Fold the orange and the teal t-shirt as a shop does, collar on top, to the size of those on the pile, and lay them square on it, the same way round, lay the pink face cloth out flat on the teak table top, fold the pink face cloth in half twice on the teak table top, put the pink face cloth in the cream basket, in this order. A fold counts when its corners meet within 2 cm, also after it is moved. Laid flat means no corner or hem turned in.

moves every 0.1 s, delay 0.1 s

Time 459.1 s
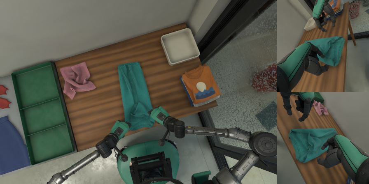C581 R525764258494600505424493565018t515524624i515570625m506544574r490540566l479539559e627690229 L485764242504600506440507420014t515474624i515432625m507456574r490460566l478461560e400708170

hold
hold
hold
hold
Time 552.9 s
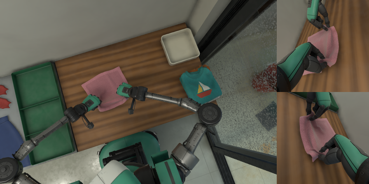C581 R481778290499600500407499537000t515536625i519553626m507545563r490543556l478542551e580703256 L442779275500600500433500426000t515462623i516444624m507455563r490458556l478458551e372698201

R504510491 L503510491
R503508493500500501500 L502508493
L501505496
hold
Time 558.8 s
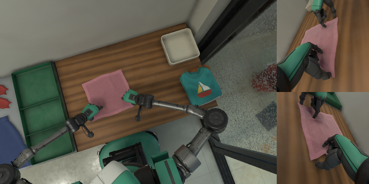C581 R489786282498600501407498537037t515511624i515582625m506543574r490541566l479539560e587706250 L439786265501600501437501422050t515499624i515411626m506456574r490459566l478461560e367702194

Lt500485500i501513499m500500497r500500497l501500497
Lt501483499i501514499
Lt500486499i500511499m500500497r500500497l501500497
Lt500491499i500507499m500500497r500500497l501500497
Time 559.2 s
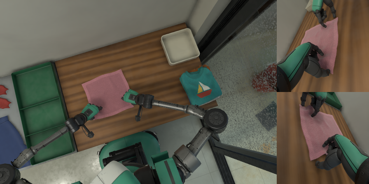C581 R489786282498600501407498537037t515511624i515582625m506543574r490541566l479539560e587706250 L439786265500600501437501422031t515486624i516423625m506456572r490459563l479461557e367702194

Lm500500497
Lm500500497r500500497l500500498
Lm500500497r499499498l500499499
Lt500500501i500500501m500500499r499499500l499499500
Lt500501501m500500501
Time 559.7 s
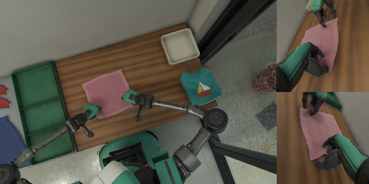C581 R489786282498600501407498537037t515511624i515582625m506543574r490541566l479539560e587706250 L439787265501600501437501422019t515477624i516429624m506456567r490459559l479460554e367702194

Lm500500503r500500502l500500502
Lt500499500i500501500m500500503r500500503
Lm500500503l501501502
R501497500t500494500i500506500 L499498499t500502500i499499500r500500502
R501493499t500489500i500512500 L499493498500499500500t500512501i499489501m500500502r500500502l500500502e498494496
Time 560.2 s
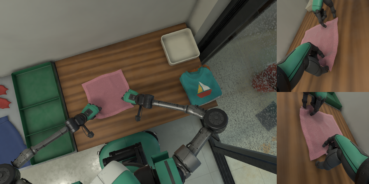C581 R489786282498600501407498537037t515511624i515582625m506543574r490541566l479539560e587706250 L439786265501600501437501422019t515477624i516430625m506456570r490459562l479460556e367702194

R502489499500501500500t500487500i500513500 L499488497500498500500t500522501i500478501m500500502r500500502l500500502e498492495
R502486499500502500500 L499485497500497500500t500523500i500477500m500500502r500500502
R503486500500504500500 L497484497500496500500m500500502l500500501
R502486501500505500500 L496484499500494500500i500494499r500501501
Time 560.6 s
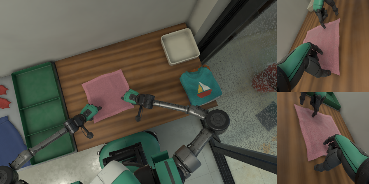C581 R490782282498600501408498538056t515498624i515596625m506543574r490541566l479539560e589706248 L439783264501600501439501421049t515496625i515409626m506456573r490459565l478461559e366700192

R503486501500507500500 L495485500500491500500l501500501
R503485503500509500500 L493486500500489500500
R503485504500510500500 L492486500500487500500
R504486506500511499500 L491485502500486500500
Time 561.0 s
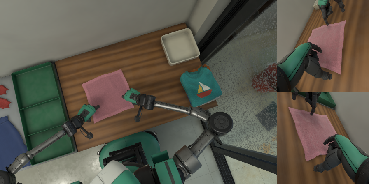C581 R491777283498600501412498547058t515497624i515596625m506543574r490541566l479539560e591705246 L437777263501600501449501414058t515503625i515404625m506456574r490460566l479461559e365699188

R504486508500511499500 L490486503499486500500
R503487509500512500500e501495499 L489487504499486501500
R502488509500512500500e499494501 L490490505500485501500
R502491509501512500500 L491492506500485500500
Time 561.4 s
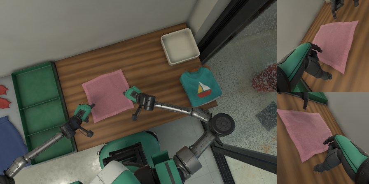C581 R493771286498600501420498560058t515497624i515596625m506543574r490541566l479539560e592704245 L433771264501600501467501406058t515503625i515403625m506456574r490460566l479461560e364698185

R501493510501513500500 L492494507500485500500e502497504
R500493511500513500500 L493494508500485500500e504493507
R500495512500513500500 L494495509500485501500e504494509
R499496513500512499500 L494497509499485501500
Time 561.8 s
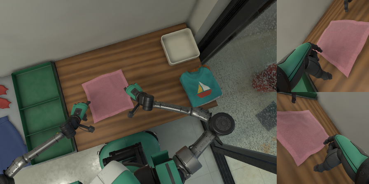C581 R493768290498600501432498573058t515497624i515596625m506543574r490541566l479539560e591702246 L429768267501600501487501401058t515503625i515403625m506456574r490460566l479461560e365697186

R498497514500512500500 L493497510499485501500
R497496515500511500500 L493497511500486500500
R497497515500510500500 L494497512500487500500
R497497515501509500500 L495498511500488500500
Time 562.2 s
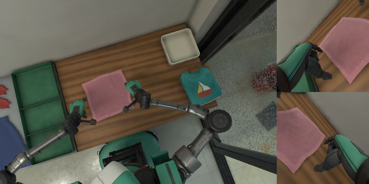C581 R492766295498600501445498584058t515497624i515596625m506543574r490541566l479539560e587701250 L427767271500600501508501400058t515503625i515403625m506456574r490460566l479461560e366696191

R497498514501509500500 L495498511500489501500
R497499513501509500500 L496499510500490501500
R497499512500507500500 L496499509500491500500
R497500511500506499500 L497500508500492500500
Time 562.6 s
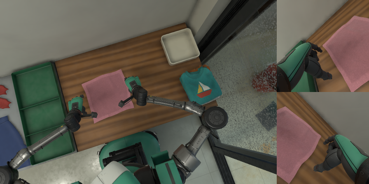C581 R491766301499600502456498590058t515497624i515596625m506543574r490541566l479539560e583700253 L425766276500600501524501403058t515503625i515403625m506456574r490460566l479461560e369696195

R498499507500504500500 L498500506500495500500
R499499503
R500500501500501500500 L499499500500499500500
R500500500 L500499499
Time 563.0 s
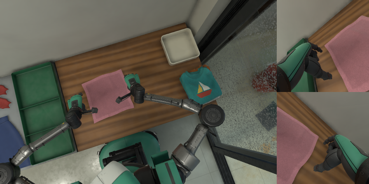C581 R490766304499600502462498592058t515497624i515596625m506543574r490541566l479539560e581700255 L424766278500600501531501405058t515503625i515403625m506456574r490460566l479461560e370696198

hold
hold
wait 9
R498502499t500503500i500497500 L501502501t500498500i500503500
R496505499t500505500i500495500 L502506502t500496500i500505500
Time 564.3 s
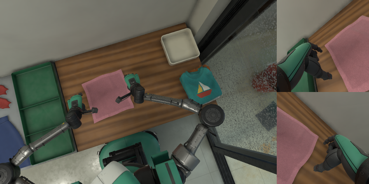C581 R490766304499600502462498593058t515497624i515596625m506543574r490541566l479539560e580700255 L424766278500600501532501405058t515503625i515403625m506456574r490460566l479461560e370696198

R494508499i500495500 L504509503500499500500t500496500i500505500e504501508
R493509499t500505500i500496500e492501506 L504510503t500496500i500504500e506500509
R493511498t500504500i500496500l500500499 L505511504500499500500t500496500
R492510499500501500500t500501500i500499500l500500499 L505511504501499500500t500498500i500503500
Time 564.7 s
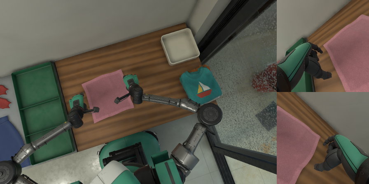C581 R488769304499600501462499593050t515502624i515591625m506543574r490541566l479539560e578702257 L425769279500600501532501405051t515499625i515409625m506456574r490460566l479461560e371697200

R492514497t500504500i500496500 L505515502500498500500t500493500i500508500m500500498r500499498l500500498
R492514499t499500500i500501500l500500501 L504514503500498500500t499500500i500501500m500500501r500499500l500501500
R494515499i500501500l500500501 L503515503500498500500t500500499i500498500m500500501r500500501
R495515499t500499500 L503515502t500502500l500500501
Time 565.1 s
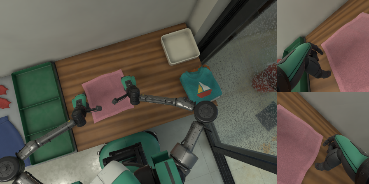C581 R485774303500600501463499593045t515506624i515587625m506543574r490541566l478539559e575702259 L427774281500600501535501406043t515494625i515415625m506456573r490459565l479461559e373699204

R496514498499501500500 L502515500500499500500i500498500
R497513498 L502514500500499500500
R498513499 L501513500
R498512499 L501512500
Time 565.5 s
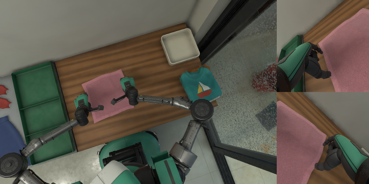C581 R483780303500600500464500593047t515505625i515589625m506543574r490541566l478539560e572705261 L428780281500600501536501407047t515496625i515411625m506456574r490460566l479461560e375702206

R499511500 L500511500
R500510499e496501502 L500510500e502502503
R500508499 L500508500
R499506500 L500506500
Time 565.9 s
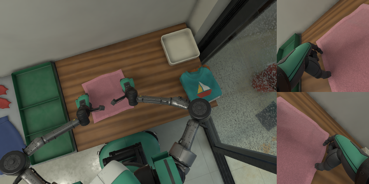C581 R483784303500600500464500593047t515505625i515589625m506543574r490541566l478539560e571707262 L428785281500600501536501407047t515496625i515411625m506456574r490460566l479461560e375705207

hold
hold
hold
R500501500501500500500
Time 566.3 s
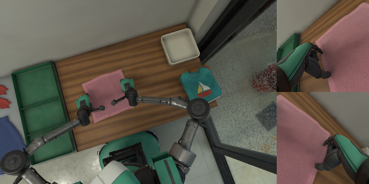C581 R483786303500600500464500593047t515505624i515589625m506543574r490541566l478539560e570707262 L428786282500600501536501407047t515496625i515411625m506456574r490460566l479461560e376705207

Rt500499500 Li500499500
R500502500501500500500 Lt500499500
R500502500501500500500
hold
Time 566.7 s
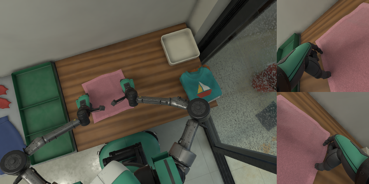C581 R483786303499600502464498593047t515504624i515589625m506543574r490541566l478539560e570707262 L428786282500600501536501407047t515496625i515411625m506456574r490460566l479461560e376705207

Lt501499499
Rt501500500
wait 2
Rt500505500i500495500 Lt500492501i500505500
hold
Ri500495500
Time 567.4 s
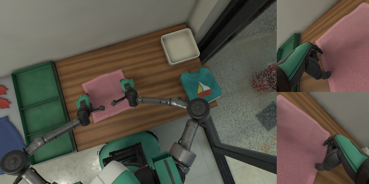C581 R483786303500600502464498593046t515505624i515588625m506543574r490541566l478539560e570707262 L428786282500600502536502407046t515495624i515411625m506456574r490460566l479461560e376705207

Rt500505500i500495500 Lt500495500i500505500
Ri500495500 Li500505500
Rt501505500i500495500 Li500505500
Rt501505500i500495500 Lt500496500i500505500
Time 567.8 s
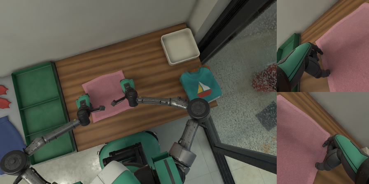C581 R483786302500600502464498593041t514507624i515582625m506543574r490541566l478539560e570707262 L428786281500600501536501407039t515489624i514415625m506456574r490460566l479461560e376705207

Ri500495500 Li500505500
Rt500505500i500495500 Lt500496500i500505500
Rt500505500i500495500 Lt500496500i500505500
Rt500505500i500495500 Li501505500
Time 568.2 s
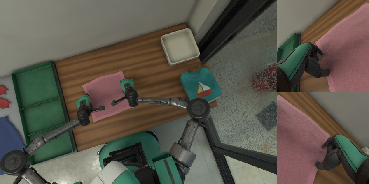C581 R483786302500600502464498593036t515510624i515577625m506543574r490541566l478539560e570707262 L428786282500600501536501407035t515487624i514419625m506456574r490460566l479461560e376705207

Rt501505500i500495500 Lt501496500i501505500
Rt501505500i500495500 Lt501496500i501505500
Rt501505500i500495500 Lt500496500i500505500
Rt500505500i500494500 Lt500496500i500505500
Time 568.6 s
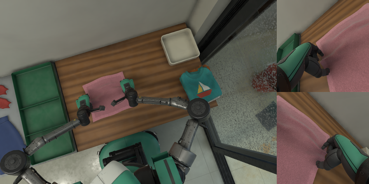C581 R483786302500600502464498593030t515513624i515572626m506543574r490541566l478539560e570707262 L428786282500600501536501407030t515485624i515423625m506456574r490460566l479461560e376705207

Rt500505501i500494500 Lt500496500i500505500
Rt500505501i500494500 Lt500496500i500505500
Rt500506500i500494500 Lt500495500i500505500
Rt500507500i500493500 Li500505500
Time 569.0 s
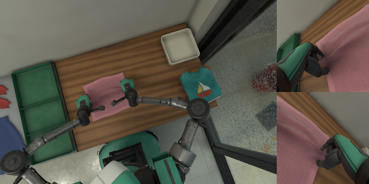C581 R483786302499600502464498593024t515516625i515566626m506543574r490541566l478539560e570707262 L428786282500600501536501407025t515482624i515427625m506456574r490460566l479461560e376705207

Rt501507500i501493500 Lt500495500i500505500
Rt501507500i501493500 Lt500495500i500506500
Rt500508499i501493499 Lt500495500i500506500
Rt500508499i501492499 Lt500495500i500506500
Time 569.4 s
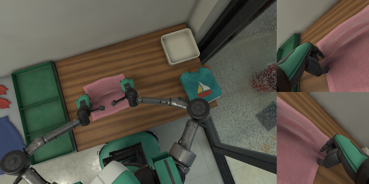C581 R483786302500600502464498593015t515521625i516559626m506543574r490541566l478539560e570707262 L428786282500600501536501407020t515478625i515431626m506456574r490460566l479461560e376705207

Rt500507499i501493499 Lt500495500i501507500
Rt501506500i501494499 Lt500494500i501507500
Rt501507500i501493498 Lt500494500i501508500
Rt501505499i501495498 Lt500494500i501508500
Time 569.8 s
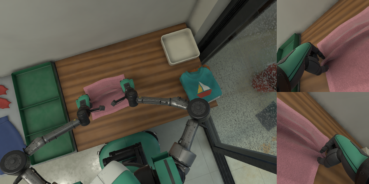C581 R483786303499600502464498593008t515525625i517553626m506543574r490541566l478539560e570707262 L428786282500600502536502407012t515474625i515437626m506456574r490460566l479461560e376705207

Rt501511498i501490497m500500499r500500499l501500498 Lt500494499i501508499
Rt501516496i502486495m500500497r500500497 Lt500494500i501509499
Rt502517495i503485494l501500497 Lt500494499i501508498
Rt502517495m500500497r500500497 Lt500494500
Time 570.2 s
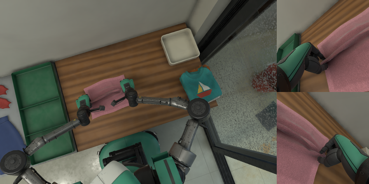C581 R483786303499600502464498593004t514528625i517549625m506543573r490541565l479539558e570707262 L428786282500600502536502407003t515469625i516445626m506456574r490460566l479461560e376705207

Rt502517495i503485493m500500497r500500497l501500497 Lt500497499i500503499
Ri503485494m500500497r500500497 Lt501491498i501507498m500500499r500500499l500500499
Rm500500497r500500497l500500498 Lt501486496i502513496m500500497r500500497l500500497
Rm500500497r500500497l500500498 Lt502482494i503516494l501500497
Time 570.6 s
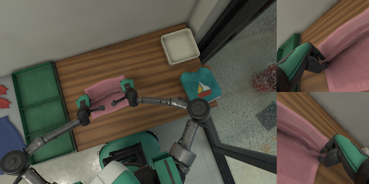C581 R483786303499600502464498593003t514529624i517549625m506543569r490541561l479539555e570707262 L428786282500600501536501407001t515468625i516447626m506456574r490460566l479461559e376705207

Rt502518495i503485493m500500497l500500498 Lt502481494i503516494m500500497r500500497
Rm500500497r500501497l500501498 Lm500500497r500500497l501499498
Lm500500497l501499498
Ri503484493m500501498l500501499 Lt501480494i500515493m500500497r500500497l500500498
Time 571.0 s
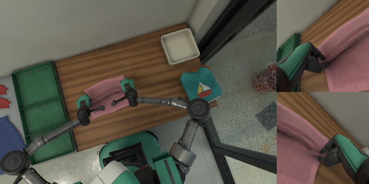C581 R483786303499600502464498593002t514529624i517549625m506543565r491541558l479539553e570707262 L428786281500600501536501407000t516467625i520450625m506456570r490460562l479461556e376705207

Rr499501499l500501499 Lm500500497r500500497l500500498
Rm500501499 Li501516493m500500497l500500498
Rr499501499l500501499 Lm500500497r500499497l500499498
Rr500501499 Lm500500497l500499498
